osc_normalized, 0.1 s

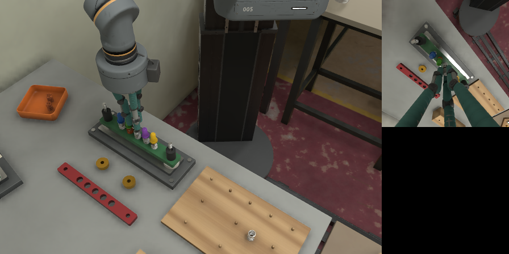R 400 -309 112, 0 1 -100, -79 61 1, 11. Base. Camera 940 -192 737, -64 2 -77, 3 100 0

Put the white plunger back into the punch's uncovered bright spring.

[0.000, 0.000, -0.003, 0.000, 0.000, 0.000, 0.89, 0.000, 0.000, 0.000]
